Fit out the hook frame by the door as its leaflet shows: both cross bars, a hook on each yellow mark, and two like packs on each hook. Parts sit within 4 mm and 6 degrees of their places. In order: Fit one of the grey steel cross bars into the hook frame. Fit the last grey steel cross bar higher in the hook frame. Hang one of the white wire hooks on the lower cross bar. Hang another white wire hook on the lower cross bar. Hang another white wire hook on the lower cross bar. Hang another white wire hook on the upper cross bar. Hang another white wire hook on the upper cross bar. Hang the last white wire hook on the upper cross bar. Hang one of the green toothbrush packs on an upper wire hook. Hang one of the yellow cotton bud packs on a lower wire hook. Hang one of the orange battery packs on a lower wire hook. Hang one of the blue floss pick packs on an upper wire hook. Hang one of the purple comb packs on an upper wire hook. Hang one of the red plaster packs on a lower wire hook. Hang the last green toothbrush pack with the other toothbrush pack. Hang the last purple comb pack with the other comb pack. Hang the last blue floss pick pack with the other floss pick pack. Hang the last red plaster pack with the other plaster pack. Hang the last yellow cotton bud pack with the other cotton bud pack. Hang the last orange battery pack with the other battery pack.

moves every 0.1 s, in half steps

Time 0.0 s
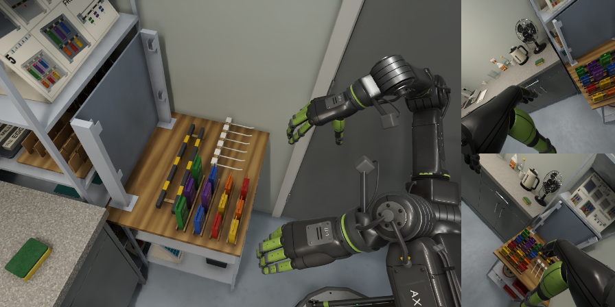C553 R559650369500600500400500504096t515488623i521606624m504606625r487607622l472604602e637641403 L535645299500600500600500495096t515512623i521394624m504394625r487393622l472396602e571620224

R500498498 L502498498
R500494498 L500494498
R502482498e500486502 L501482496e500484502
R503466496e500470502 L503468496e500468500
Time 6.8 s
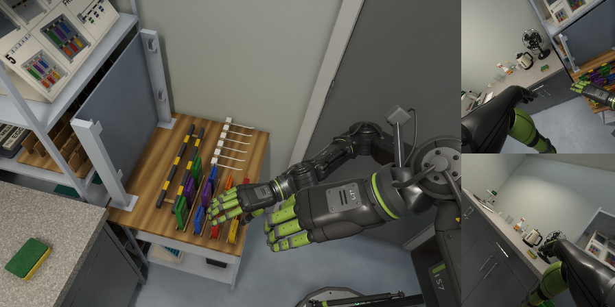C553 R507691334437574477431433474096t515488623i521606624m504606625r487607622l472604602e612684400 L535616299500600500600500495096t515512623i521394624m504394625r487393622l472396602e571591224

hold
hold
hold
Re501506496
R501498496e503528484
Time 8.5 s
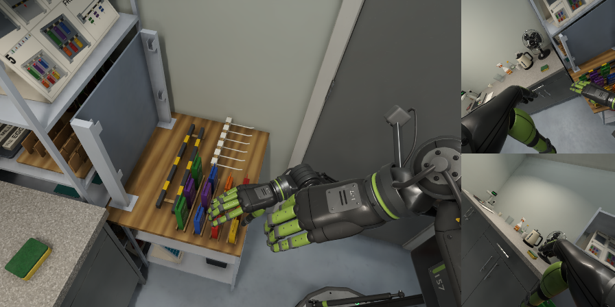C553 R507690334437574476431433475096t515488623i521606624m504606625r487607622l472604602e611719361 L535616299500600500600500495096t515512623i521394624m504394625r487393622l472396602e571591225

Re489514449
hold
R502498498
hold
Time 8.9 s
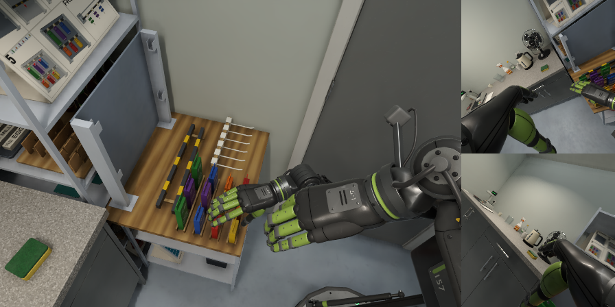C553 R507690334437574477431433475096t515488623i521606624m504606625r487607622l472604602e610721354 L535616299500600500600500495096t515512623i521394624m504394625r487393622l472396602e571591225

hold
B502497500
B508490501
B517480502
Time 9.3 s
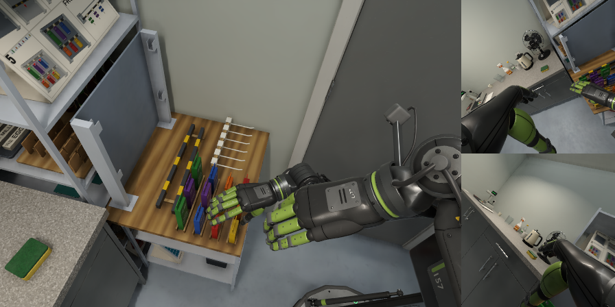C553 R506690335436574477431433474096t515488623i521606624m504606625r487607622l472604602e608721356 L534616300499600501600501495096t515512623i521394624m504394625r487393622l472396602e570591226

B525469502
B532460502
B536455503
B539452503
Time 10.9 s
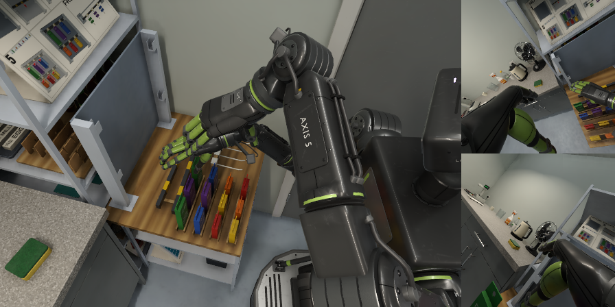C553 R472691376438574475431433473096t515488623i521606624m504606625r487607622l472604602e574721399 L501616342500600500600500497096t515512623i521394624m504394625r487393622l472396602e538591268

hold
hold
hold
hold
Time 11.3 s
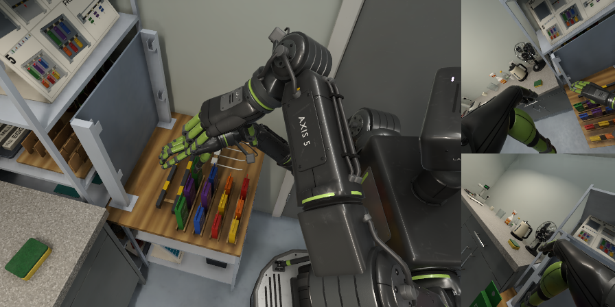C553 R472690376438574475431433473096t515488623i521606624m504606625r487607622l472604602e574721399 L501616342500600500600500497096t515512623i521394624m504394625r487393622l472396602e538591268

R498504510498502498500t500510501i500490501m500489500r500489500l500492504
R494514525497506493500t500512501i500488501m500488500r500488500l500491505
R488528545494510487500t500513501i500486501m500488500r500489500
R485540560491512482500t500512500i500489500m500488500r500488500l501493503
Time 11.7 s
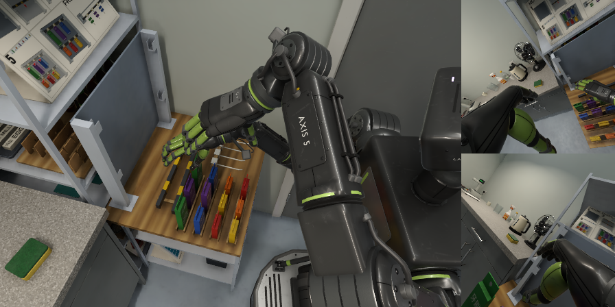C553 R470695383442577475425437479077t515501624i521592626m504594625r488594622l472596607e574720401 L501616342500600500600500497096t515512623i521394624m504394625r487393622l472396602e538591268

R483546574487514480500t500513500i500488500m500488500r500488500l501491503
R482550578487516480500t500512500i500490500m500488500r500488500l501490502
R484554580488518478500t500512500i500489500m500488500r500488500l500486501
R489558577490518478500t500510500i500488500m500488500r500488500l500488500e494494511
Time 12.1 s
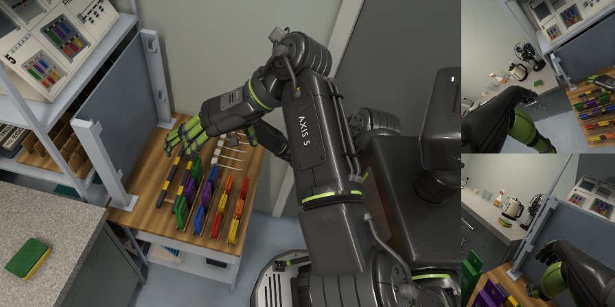C553 R467707400452584474414449494048t515516625i521578626m504578625r488579622l473581609e574719405 L501616342500600500600500497096t515512623i521394624m504394625r487393622l472396602e538591268

R493564574490518478500t500509500i500488500m500488500r500488500l500489500e495496507
R499568567488518478500t500509500i500494500m500495500r500495500l500496500
R506572560488518478500t500502500i500496500m500495500r500496500l500496500
R513578551490518478500t500503500r500498500l500496500
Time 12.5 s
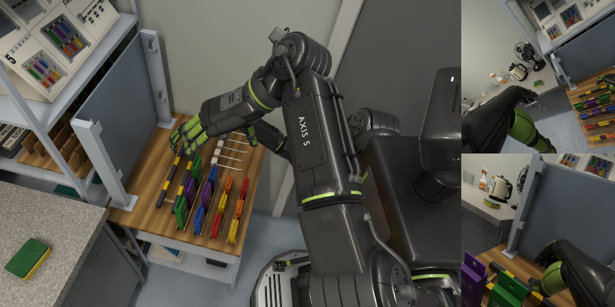C553 R467723415463588471407464510031t515523625i521569626m504569625r488570622l473573609e574718407 L501616342500600500600500497096t515512623i521394624m504394625r487393622l472396602e538591268

R518582538492516478500t500502499i500497499
R522584526491514480500t500508498i500495499m500497499
R520576516493512484500t500501500i500501500m500500499
R515562509495508491500i500502501m500501500
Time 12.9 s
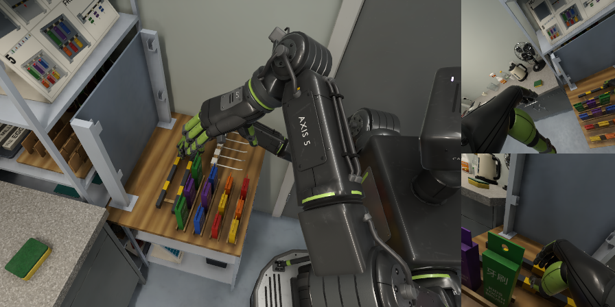C553 R470739420471590468405476520023t515528623i521565625m504566625r488569622l473570609e577719407 L501616342500600500600500497096t515512623i521394624m504394625r487393622l472396602e538591268

R508542503499504496500i500503500
R504524499
R501508496
hold
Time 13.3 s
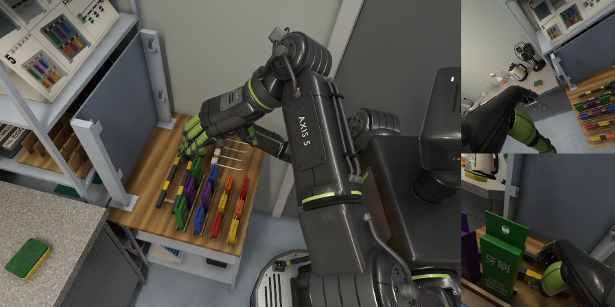C553 R471746420472591468405479522028t515526624i521568625m504568625r488569622l473570609e578720406 L501616342500600500600500497096t515512623i521394624m504394625r487393622l472396602e538591268

R502496498
hold
hold
hold
R500496500
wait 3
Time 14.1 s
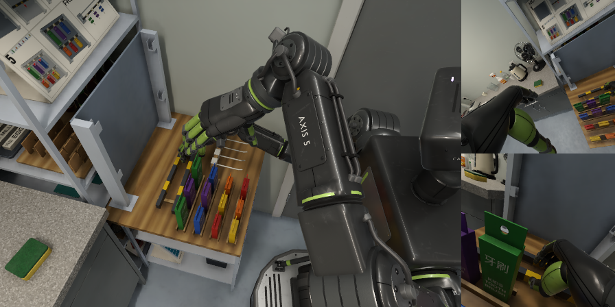C553 R471746421472591468405478522028t515526624i521568625m504568625r488569622l473570609e577720406 L501616342500600500600500497096t515512623i521394624m504394625r487393622l472396602e538591268

R500506500
R498516500498500500500
R498526500
R500530500498500502500
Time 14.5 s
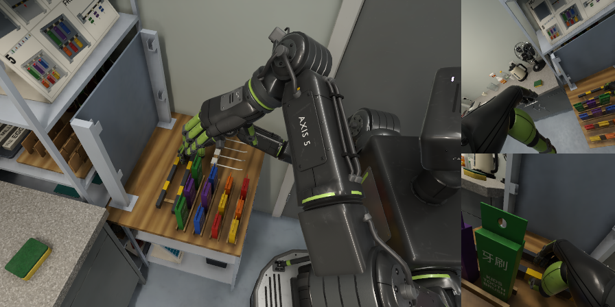C553 R470749421472590467405479522028t515526624i521568625m504568625r488569622l473570609e577719406 L501616342500600500600500497096t515512623i521394624m504394625r487393622l472396602e538591268

R502526498
R502518498t500505500i500496500m500495500r500495500l500495500
hold
R500500498502500500500t500505500m500495500r500495500l500495500
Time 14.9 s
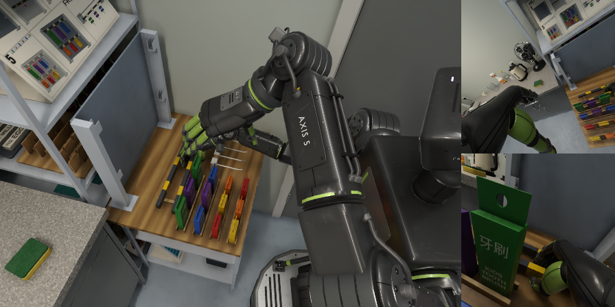C553 R470754421472590466405479522024t515528624i521566625m504566625r488566622l473568610e577720405 L501616342500600500600500497096t515512623i521394624m504394625r487393622l472396602e538591268

Rt500504500i500496500m500495500r500494500l500494500
Rt500504500m500495500r500495500l500494500
Rt500504500i500496500m500495500r500494500l500494500
Rt500499500i500496500m500495500r500494500l500494500
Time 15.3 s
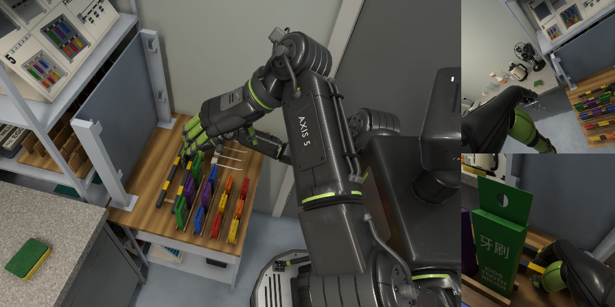C553 R470754421472590467405478522013t515532625i521561625m504559625r488559622l472560610e577720405 L501616342500600500600500497096t515512623i521394624m504394625r487393622l472396602e538591268

Rm500497500r500494500l500494500
Ri500496500m500500499r500499499l500498500
Ri500496500l500501499
Ri500496500
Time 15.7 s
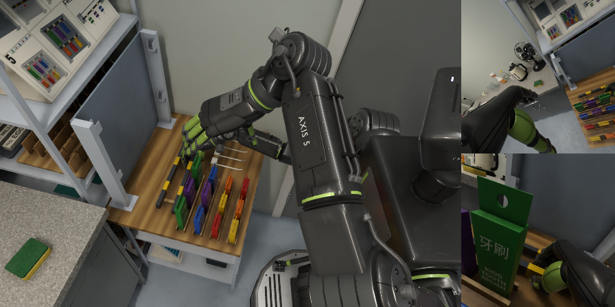C553 R470754421472590467405478522013t515530625i521558625m504558625r487556621l472556610e577720405 L501616342500600500600500497096t515512623i521394624m504394625r487393622l472396602e538591268

R502490498t500506499i500499499m500499500l500499500
R502482498t501514496i500495497m500496499r500499500l501500500
R500466500t502521493i499492496m500494498e494498499
R496450501t502521493i499490496r500498499l501498500
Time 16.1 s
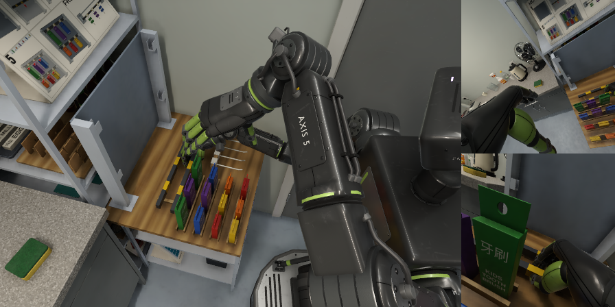C553 R470751421472590467405479522010t515533624i521558625m504557625r487556621l473557609e577720405 L501616342500600500600500497096t515512623i521394624m504394625r487393622l472396602e538591268

R485434504501498504500i499489496r500497499l500499500 L503498496
R474426508503498507500t502519494m501495498
R459416513502498511500l500499500
R451410516504498515500
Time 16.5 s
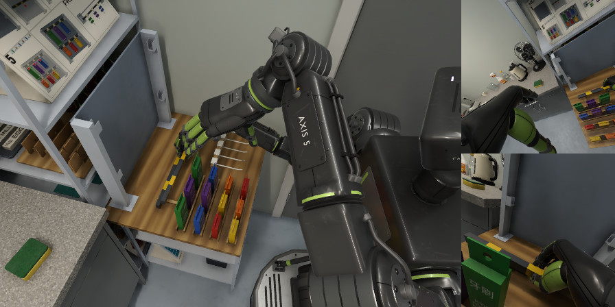C553 R465737423468589468406474520009t516533624i521558625m504557625r487555621l473555609e571717408 L501616342500600500600500497096t515512623i521394624m504394625r487393622l472396602e538591268

R446406519505498515500
R444408517505496515500
R446410517504496515500
R446412517504498515500
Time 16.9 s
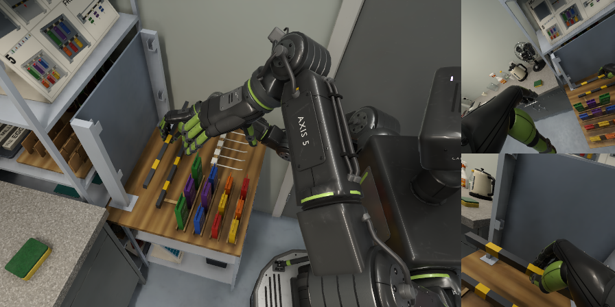C553 R452718427460586470409463517009t516533624i521558625m505557625r487555621l473555609e560709412 L500616342500600500600500497096t515512623i521394624m504394625r487393622l472396602e538591268

R448428517504500513500
R453448514503500509500
R466470508501500504500
R479484504t500519493l500499500
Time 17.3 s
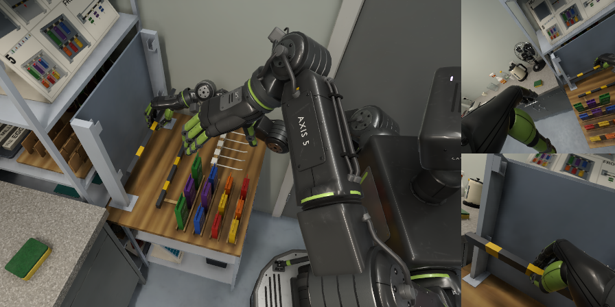C553 R442707431455584471411458516009t516533624i521558625m505556625r487555621l473555609e550701414 L501616342500600500600500497096t515512623i521394624m504394625r487393622l472396602e538591268

R492494501502500502500
hold
hold
hold
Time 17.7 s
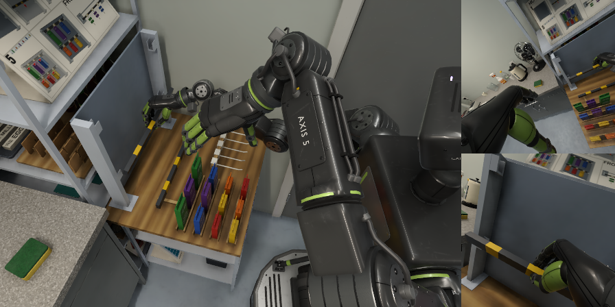C553 R440707431454584471411457515009t516533624i521558625m505556625r487555621l473554609e549700414 L501616342500600500600500497096t515512623i521394624m504394625r487393622l472396602e538591268

R494492499499500494500
R484490501498500487500
R477488504496500485500
R473492503498500486500
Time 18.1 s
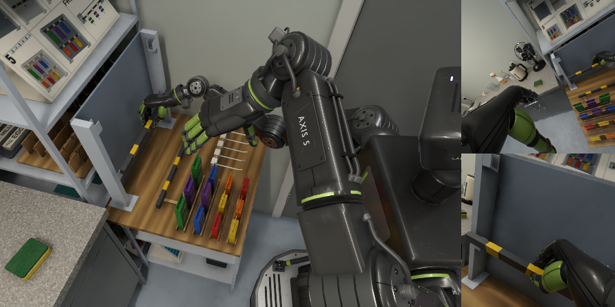C553 R437706432460587470408464516009t516533624i521558625m505556625r487555621l473554609e545694415 L501616342500600500600500497096t515512623i521394624m504394625r487393622l472396602e538591268

R471492505499500492500
R473494503
R479498502
R487502502
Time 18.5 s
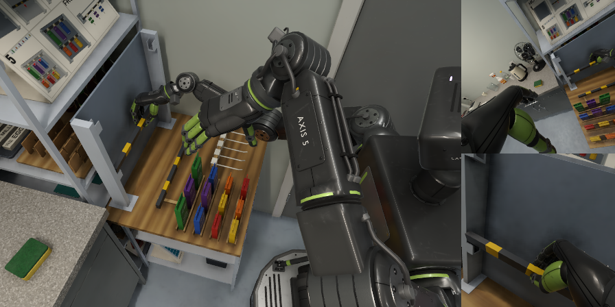C553 R431706433464588469407467516009t516533624i521558625m505556625r487555621l473554609e538686415 L500616342500600500600500497096t515512623i521394624m504394625r487393622l472396602e538591268

R498506500
R504506499
R507506497500500498500
R507504497
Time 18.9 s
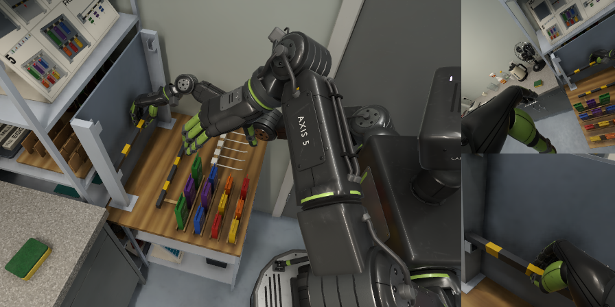C553 R430708433464588469407468516009t516533624i521558625m505556625r487555621l473554609e538685414 L501616342500600500600500497096t515512623i521394624m504394625r487393622l472396602e538591268

R505504497499500496500
R502504498499500494500
hold
R505498497
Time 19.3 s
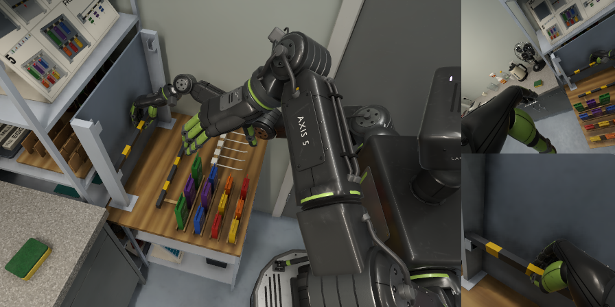C553 R430709433467589469406470516009t516534624i521558625m505557625r487555621l473554609e537684415 L500616342500600500600500497096t515512623i521394624m504394625r487393622l472396602e538591268

Rt499518493m500494497r501498499
hold
R505498497
R505506497
R503514496
R503522496
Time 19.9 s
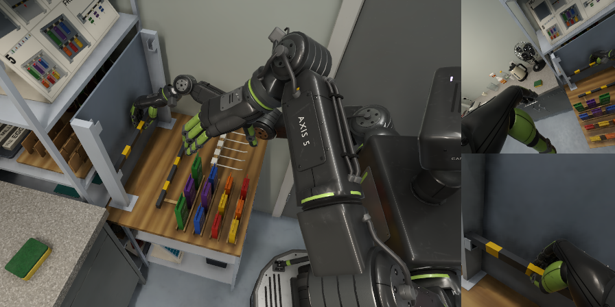C553 R430710433466589469406470516009t516534624i521558625m504557625r488555621l473554609e536684414 L501616342500600500600500497096t515512623i521394624m504394625r487393622l472396602e538591268

R503524496
R503516496
R505510497t499513496i500490497m500496498r500499500
R505508495t499504499i500496499m500498499
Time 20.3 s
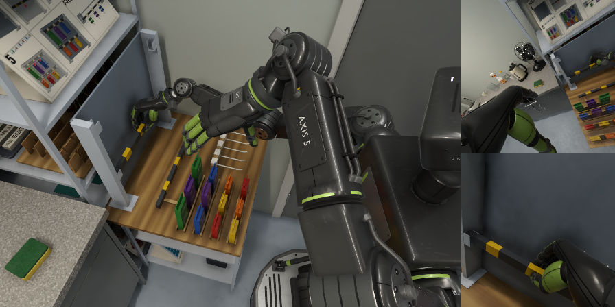C553 R429714434466589469406470516009t516535624i521560626m504557625r488555621l473555610e536684414 L501616342500600500600500497096t515512623i521394624m504394625r487393622l472396602e538591268

Rt500499500i500501500m500501500r500501500l500501500
R507498495t500496500i500502499m500503499r500503500l500502500
R507496495t500494500i500504499m500505499r500504500l501503500
R505488495t499494500i500504499m500508499r500510500l500514500
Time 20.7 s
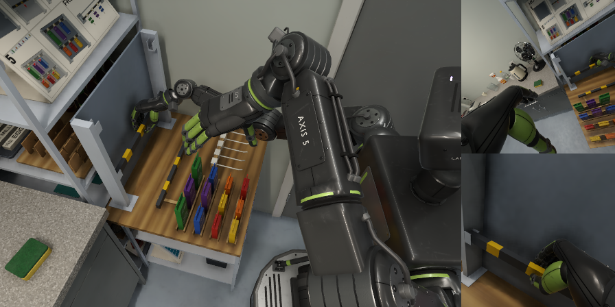C553 R430715433467589469406470516016t516531624i521564625m504560625r488559621l473557610e537685414 L501616342500600500600500497096t515512623i521394624m504394625r487393622l472396602e538591268

R505480497i500503500m500508500l500514499
R511470498498500502500t499499501i500502500m500508500r500506500l500510499
R519468497498498502500t500498501i500503500m500509501r500503500l500504499
R539488495495494503500i500501500m500507500
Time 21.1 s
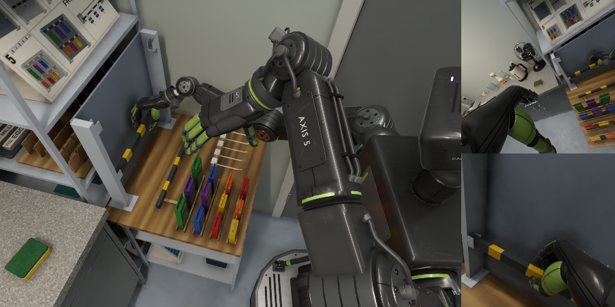C553 R432711433466589468406470516026t515527625i521567625m504569625r488567621l473570609e539687415 L501616342500600500600500497096t515512623i521394624m504394625r487393622l472396602e538591268

R560510494493492505500m500500501
R573536490491492505500m500497500
R578562483492494501500m500496500
R575586477495502495500r501476497e565572479
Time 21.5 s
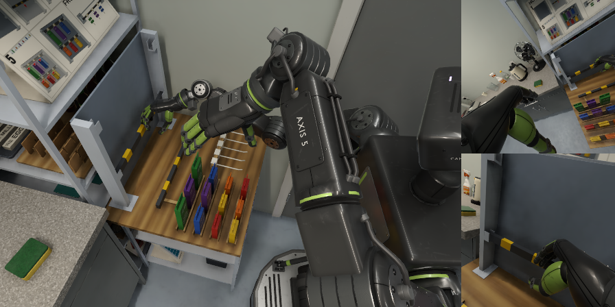C553 R444714431462585463408464513027t515526625i521568625m504569625r487602622l473571609e550700416 L500616342500600500600500497096t515512623i521394624m504394625r487393622l472396602e538591268

R570606474498508487500r501460498
R564622473501514480500r501443500
R557630473500518476500r498430508
R543634477497514473500r494411509
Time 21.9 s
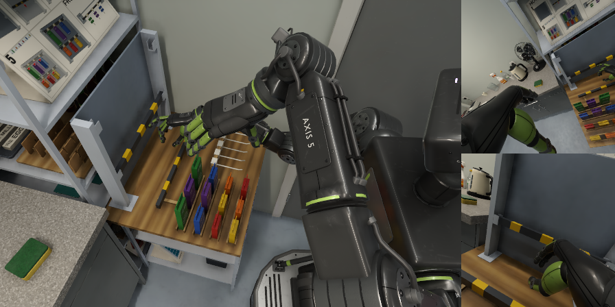C553 R456733427462587470408467520027t515526625i521568625m504568625r489594620l473571609e564713409 L502616342499600500600501497096t515512623i521394624m504394625r487393622l472396602e538591268

R514582490496510485500r499462497
R507542495r500503502
R507522493499502496500
Rr499512504
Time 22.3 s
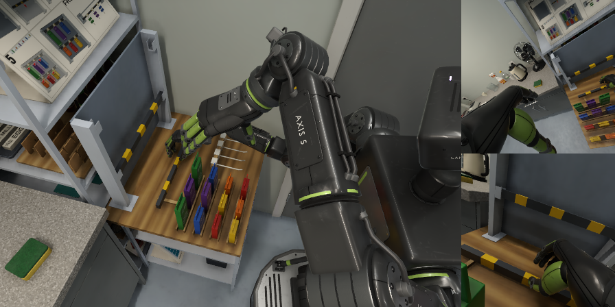C553 R458746426466589470407473525027t515526625i521568625m504568625r488562620l473571609e566715406 L500617343500600500600500497096t515512623i521394624m504394625r487393622l472396602e538591268

R505498497r500506501
hold
hold
hold
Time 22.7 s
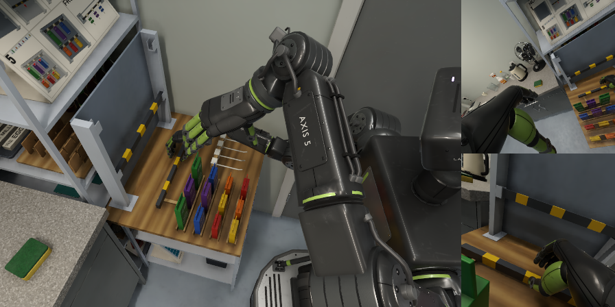C553 R458746426466589470407474525027t515526625i521568625m504568625r488568621l473571609e566715406 L501616342500600500600500497096t515512623i521394624m504394625r487393622l472396602e538591268

hold
R502504498
R502516498
R502526498
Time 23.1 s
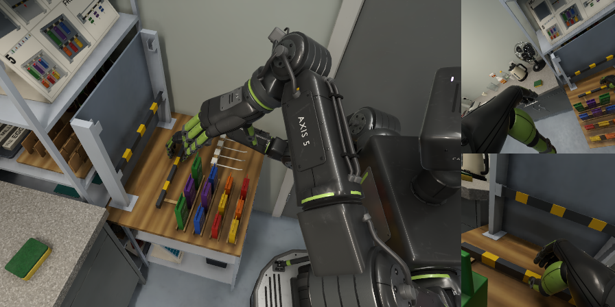C553 R458748426466589470407474525027t515526625i521568625m504568625r488568621l473571609e566715406 L501616342500600500600500497096t515512623i521394624m504394625r487393622l472396602e538591268

R500530498
R500524498
R502516498t500507500i500495500m500495500r500496500l500495500
R502506498
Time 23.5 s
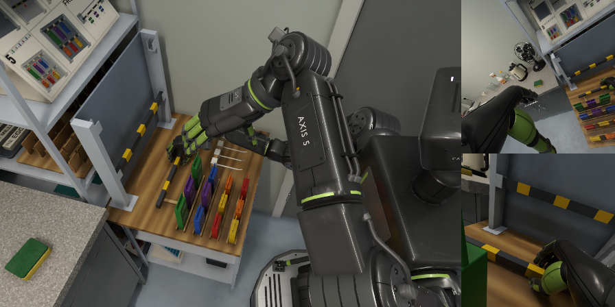C553 R458753426467589470407474525027t515526625i521568625m504568625r488568621l473571609e566715406 L501616342500600500600500497096t515512623i521394624m504394625r487393622l472396602e538591268

Ri500495500m500495500r500496500
Rt500506500i500495500m500495500r500496500l500496500
Rt500501499i500495500m500495500r500496500l500496500
Ri500495500m500495500r500496500l500496500
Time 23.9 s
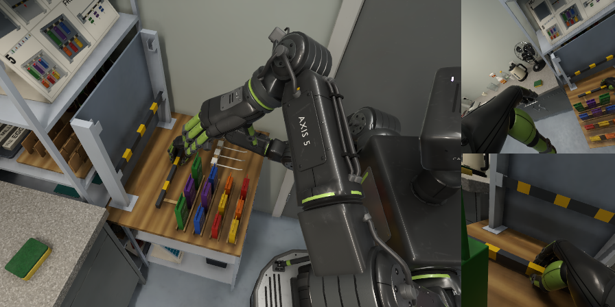C553 R458754426466589470407474525013t515533625i521561626m504560625r488562621l473564609e566715405 L501616342500600500600500497096t515512623i521394624m504394625r487393622l472396602e538591268

Ri500499500m500495500r500496500l500496500
R502498498t500501500i500498500m500499500r500495500l500495500
Rt500509498i500495498m500499499r500494500l500494500
Rt501517495i500491497m500498498
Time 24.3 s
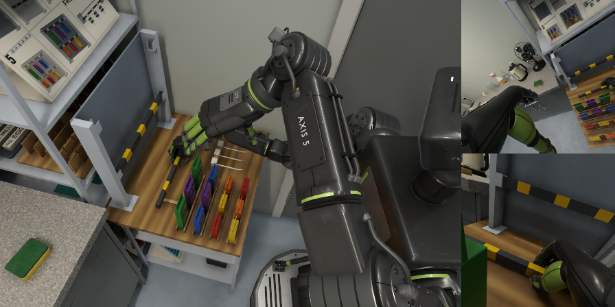C553 R458754426466589470407473525012t515532625i521559626m504558626r488557622l473558609e566715406 L501616342500600500600500497096t515512623i521394624m504394625r487393622l472396602e538591268

R502496498t502521492i500489495m500495497r500498499
R502490498r500497499l500499500
R502480498i499490496
R500462498t501519493r500497499
